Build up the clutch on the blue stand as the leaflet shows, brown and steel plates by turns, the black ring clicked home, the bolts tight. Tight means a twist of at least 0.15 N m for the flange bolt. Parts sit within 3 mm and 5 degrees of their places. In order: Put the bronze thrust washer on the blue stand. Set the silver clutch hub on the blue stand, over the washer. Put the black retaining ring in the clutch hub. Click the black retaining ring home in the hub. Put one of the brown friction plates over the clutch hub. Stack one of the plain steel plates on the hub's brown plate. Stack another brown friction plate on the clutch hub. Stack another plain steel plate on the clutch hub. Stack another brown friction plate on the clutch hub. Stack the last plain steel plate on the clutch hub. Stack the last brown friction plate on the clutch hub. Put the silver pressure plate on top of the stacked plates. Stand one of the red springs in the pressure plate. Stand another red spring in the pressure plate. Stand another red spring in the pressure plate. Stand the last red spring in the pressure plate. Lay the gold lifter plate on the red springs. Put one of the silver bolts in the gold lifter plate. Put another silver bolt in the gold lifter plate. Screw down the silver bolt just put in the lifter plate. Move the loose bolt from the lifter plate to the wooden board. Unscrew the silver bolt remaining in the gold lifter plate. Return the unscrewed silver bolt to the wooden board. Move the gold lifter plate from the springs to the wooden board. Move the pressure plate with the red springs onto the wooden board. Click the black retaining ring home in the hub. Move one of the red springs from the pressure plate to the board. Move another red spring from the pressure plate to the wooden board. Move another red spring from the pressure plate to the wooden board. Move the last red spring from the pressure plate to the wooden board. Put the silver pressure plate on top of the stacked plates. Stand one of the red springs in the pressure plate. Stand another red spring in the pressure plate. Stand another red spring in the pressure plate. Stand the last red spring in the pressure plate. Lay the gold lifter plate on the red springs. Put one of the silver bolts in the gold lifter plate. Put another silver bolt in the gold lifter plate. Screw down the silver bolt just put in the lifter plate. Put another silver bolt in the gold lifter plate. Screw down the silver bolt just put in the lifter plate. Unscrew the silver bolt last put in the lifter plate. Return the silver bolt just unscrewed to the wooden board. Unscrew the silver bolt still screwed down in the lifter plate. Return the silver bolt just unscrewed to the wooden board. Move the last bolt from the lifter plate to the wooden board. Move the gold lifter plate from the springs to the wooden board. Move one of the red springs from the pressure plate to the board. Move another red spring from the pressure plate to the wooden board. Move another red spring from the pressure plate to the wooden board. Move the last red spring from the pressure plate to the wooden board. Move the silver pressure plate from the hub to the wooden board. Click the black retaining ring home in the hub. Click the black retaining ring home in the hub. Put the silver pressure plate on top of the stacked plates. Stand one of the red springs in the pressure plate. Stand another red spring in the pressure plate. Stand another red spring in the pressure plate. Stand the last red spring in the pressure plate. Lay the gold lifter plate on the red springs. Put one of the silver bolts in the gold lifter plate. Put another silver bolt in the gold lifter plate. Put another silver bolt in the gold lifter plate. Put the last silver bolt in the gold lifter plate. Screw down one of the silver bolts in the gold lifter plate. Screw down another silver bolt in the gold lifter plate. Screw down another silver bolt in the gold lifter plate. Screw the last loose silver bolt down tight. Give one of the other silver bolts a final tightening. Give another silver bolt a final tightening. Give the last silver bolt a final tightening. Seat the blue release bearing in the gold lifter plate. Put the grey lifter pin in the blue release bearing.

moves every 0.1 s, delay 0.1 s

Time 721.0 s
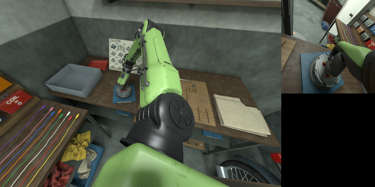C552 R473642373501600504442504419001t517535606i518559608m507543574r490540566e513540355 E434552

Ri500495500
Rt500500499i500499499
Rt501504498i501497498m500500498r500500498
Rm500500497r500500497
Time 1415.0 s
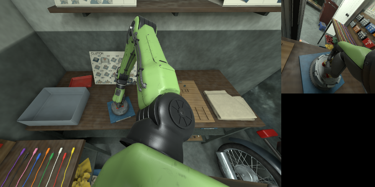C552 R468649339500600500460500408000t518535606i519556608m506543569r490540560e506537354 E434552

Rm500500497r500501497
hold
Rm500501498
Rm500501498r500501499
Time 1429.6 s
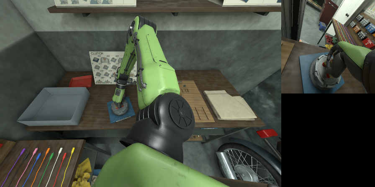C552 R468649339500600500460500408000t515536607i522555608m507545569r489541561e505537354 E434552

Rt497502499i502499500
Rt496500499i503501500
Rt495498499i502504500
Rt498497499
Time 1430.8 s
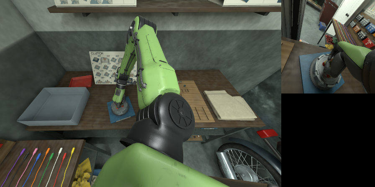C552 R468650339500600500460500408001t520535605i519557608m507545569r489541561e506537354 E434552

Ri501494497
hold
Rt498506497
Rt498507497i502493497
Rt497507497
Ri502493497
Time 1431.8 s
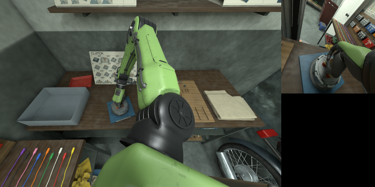C552 R468649339500600500460500408000t514535606i522555608m507545569r489541561e505537354 E434552

Rt498498499i502504499
Rt501498500i500504500
Rt505498500i496503500
Rt507498500i494502500
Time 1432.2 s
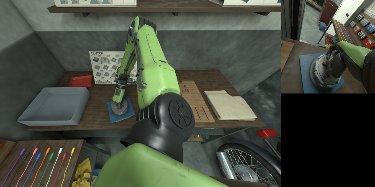C552 R469650339500600500460500408003t512534605i524559608m507545569r489541561e506537354 E434552

Rt506499500i495500500
Rt503501500i498497500
Rt501504499i500493499
Rt500507498i501491498
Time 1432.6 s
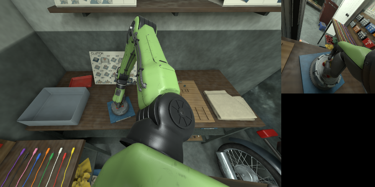C552 R469650339500600500460500408004t519533606i518560608m507545569r489541561e506537354 E434552

Rt498507498i501492498
Ri501494498
hold
hold
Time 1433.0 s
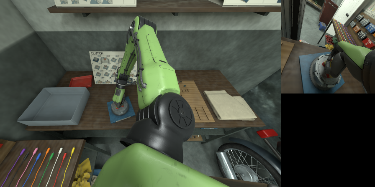C552 R468649339500600500460500408000t518535606i519555608m507545569r489541561e506537354 E434552

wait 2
Rt499506497
Ri502494497
hold
Rt499499500i501501500
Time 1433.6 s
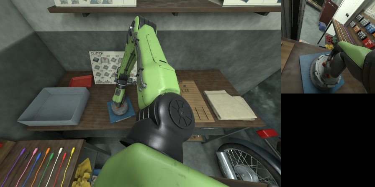C552 R468649339500600500460500408000t518535606i519555608m507545569r489541561e506537354 E434552

Ri500504500
Rt499497500i500505500
Rt500497500
Rt502498500i499502500
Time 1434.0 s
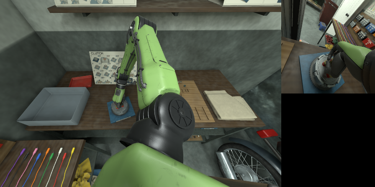C552 R468650339500600500460500408002t517534606i520559608m507545569r489541561e506537354 E434552

Rt503499500i498501500
hold
Rt502501499i499499499
Rt500504499i500495499
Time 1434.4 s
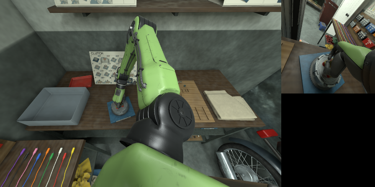C552 R469650339500600500460500408006t519532606i518561608m507545569r489541561e506537354 E434552

Rt500507498i501491498
Rt499507498i501491498
Rt498505498
hold
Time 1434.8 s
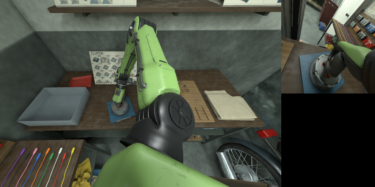C552 R468649339500600500460500408000t519535606i519556608m507545569r489541561e506537354 E434552

hold
Ri501494497
hold
hold
Rt499506498
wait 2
Rt500499500i500502500
Rt501497499i501505500
hold
Ri500503500
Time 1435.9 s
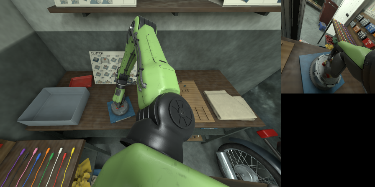C552 R468650339500600500460500408003t518534605i519559608m507545569r489541561e506537354 E434552

Rt501499500
Rt502499500i499500500
Rt501500500
Rt501502500i500497500
Rt500505499i501493498
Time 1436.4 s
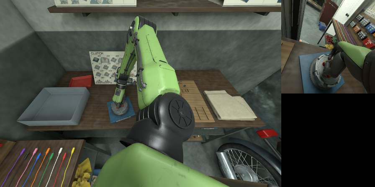C552 R469650339500600500460500408005t520532605i518560608m507545569r489541561e506537354 E434552

Rt500508499i501491498
Rt498506499i501493498
hold
hold
hold
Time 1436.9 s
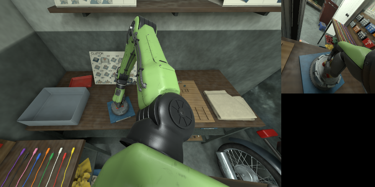C552 R468649339500600500460500408000t519535606i519556608m507545569r489541561e506537354 E434552

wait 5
Rt500505498i500495498
Rt501501498i500500499
Rt501498499i499504500
Rt501497499i500505500
Rt500497500
Rt499498500
hold
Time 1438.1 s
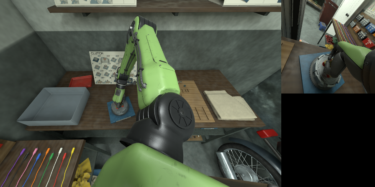C552 R469650339500600500460500408004t519533605i518560608m507545569r489541561e506537354 E434552

hold
Rm500500501r500500501
Rt499499501i499502500m500499504r501499504
Rm500499505r501499505
Rt499500501
R500499500
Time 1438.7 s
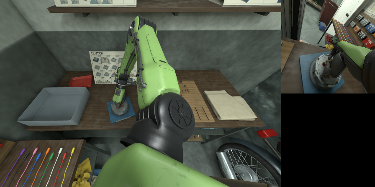C552 R469650339500600500460500408006t518532606i518562608m507544572r490540565e506537354 E434552

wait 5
Rt500501500i500499500
Rt500505500i501494500
hold
Ri501494500
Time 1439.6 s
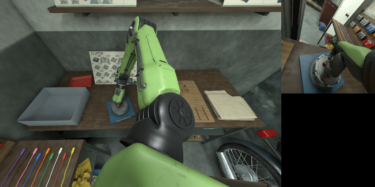C552 R468649339500600500460500408002t517535606i518560608m507544574r490540566e506537354 E434552

Rt500499500i501494499
Rt500496500i500497500
Rt500499499i500498498r500500499
Rt500502498i500497497m500500497r500500497
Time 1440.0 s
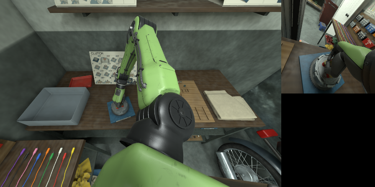C552 R469649339500600500460500408001t517534606i519555609m507544574r490540566e506537354 E434552

hold
Rt501504499i501495498m500500497r500500497
Rm500500497r500500497
Rm500500497r500500497
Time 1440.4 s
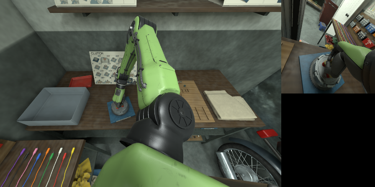C552 R468649339500600500460500408000t518535606i519555608m507544571r490540563e506537354 E434552

Rm500500497r500500497
Rt500504498m500500497r500500497
Rm500500497
Rm500500497r500501498
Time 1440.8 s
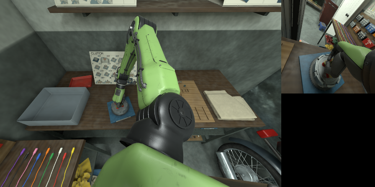C552 R468649339500600500460500408000t518535606i519555608m507544567r490540559e506537354 E434552

hold
Rm500501497r500501498
hold
hold
Rr499502499
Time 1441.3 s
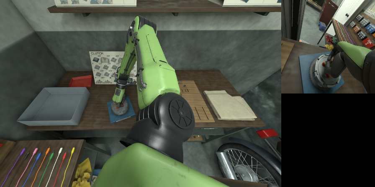C552 R468649339500600500460500408000t518535606i519555608m507545563r490541556e506537354 E434552

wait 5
Ri501496498m500500501r500500501
Rt500500499i500503499m500500502
Rt500498500i500505500m500500503r500499502
Rr500499502
Rt501497501m500500502r500499503
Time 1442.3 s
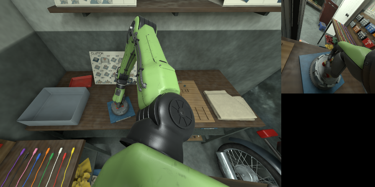C552 R468649339500600500460500408002t518534605i519559608m507545565r489543557e506537354 E434552

Rt501499500i499501500m500500502
hold
Rt501501499i500498499m500500502r500500501
Rt500504499i501494499
Rt500507498i501491498r500500501
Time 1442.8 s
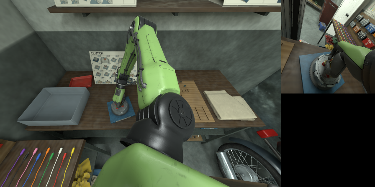C552 R469649339500600500460500408004t519533606i518560608m507545567r489542560e506537354 E434552

Rt499507498i501491498
Rr500500501
Rt498506498m500500501
Ri502493497
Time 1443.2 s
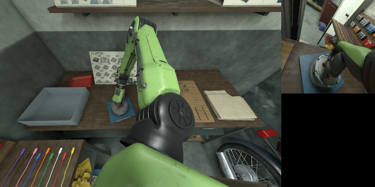C552 R468649339500600500460500408000t518535606i519556608m507545568r489542561e506537354 E434552

Rt498507497
Rt498507497i503493497
Rt498508497
Rt498508497i501493497
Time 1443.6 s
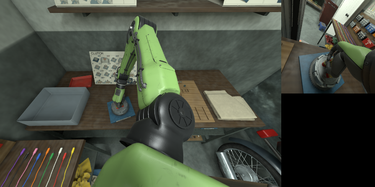C552 R468649339500600500460500408000t516536607i522555608m507545569r489542561e506537354 E434552

Ri500493497
Rt497502499i502498499
Rt495500499i503500500
Rt495499499i503503500
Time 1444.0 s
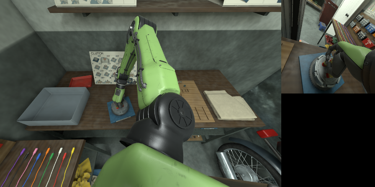C552 R468649339500600500460500408000t512537607i525553608m507545569r489542561e506537354 E434552

Rt498498499
Rt502497500i498504500
Rt506497500i493504500
Rt509497500i492503500
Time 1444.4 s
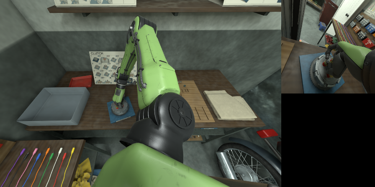C552 R468649339500600500460500408001t511535606i526557608m507545569r489542561e506537354 E434552

Rt507499500i494501500
Rt504502500i498496499r500500501
Rt501506499i500492498
Rt500508498i501491498
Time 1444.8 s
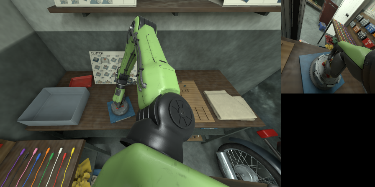C552 R468649339500600500460500408002t519534606i519557608m507545569r489542562e506537354 E434552

Rt499506498i501493498
Rt498507497i501493497
hold
Rt498507497i502493497
Rt498508497
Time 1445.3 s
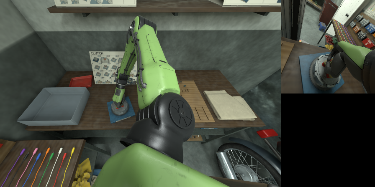C552 R468649339500600499460500408000t517535607i519556609m507545569r489542562e506537354 E434552

Rt497508497
Rt498509497i501492497
hold
Rt500508496
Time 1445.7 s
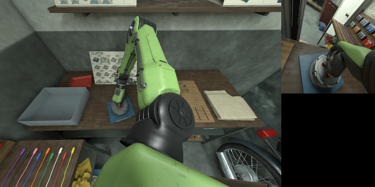C552 R468649339500600500460500408000t513536607i523555609m507545569r489542562e506537354 E434552

Rt497501499i502499499
Rt495499499i503502499
Rt496498499i503503499
Rt500497499i500504500
